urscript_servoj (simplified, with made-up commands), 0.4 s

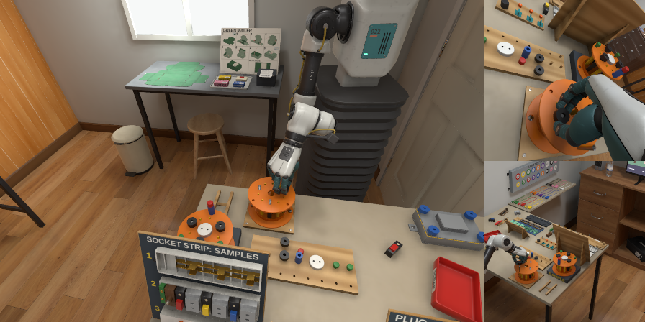R joints 7 7 116 -12 -91 31, 439 -311 112, 0 2 -100, 83 -55 -1, 19, tips 15 30 124, 24 64 125, 6 65 125, -10 42 56, -22 42 51. Torso joints 387. Base. Camera 978 -398 685, -76 -6 -65, -5 100 -4
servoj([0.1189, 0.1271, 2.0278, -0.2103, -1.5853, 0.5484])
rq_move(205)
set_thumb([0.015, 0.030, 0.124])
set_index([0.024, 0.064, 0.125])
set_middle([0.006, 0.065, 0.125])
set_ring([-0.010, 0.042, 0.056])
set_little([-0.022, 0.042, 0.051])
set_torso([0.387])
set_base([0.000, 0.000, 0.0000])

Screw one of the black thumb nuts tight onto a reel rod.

servoj([0.3312, -0.0589, 1.6834, -0.7356, -1.8567, 1.2250])
rq_move(244)
set_thumb([0.016, 0.046, 0.119])
set_index([0.022, 0.055, 0.122])
set_middle([0.006, 0.059, 0.122])
set_ring([-0.010, 0.043, 0.056])
set_little([-0.021, 0.041, 0.052])
set_base([0.000, 0.000, 0.0001])
